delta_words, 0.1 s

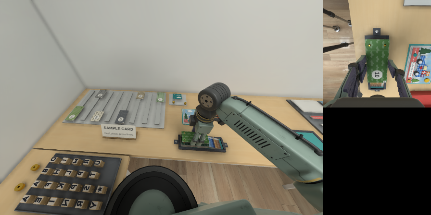R 157 460 249, 0 100 0, 8 0 100, 55. Base. Head -11 47. Camera 1334, 0 73 69, 100 0 0

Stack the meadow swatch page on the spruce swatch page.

R down 11 close 8 B500500500 E500500
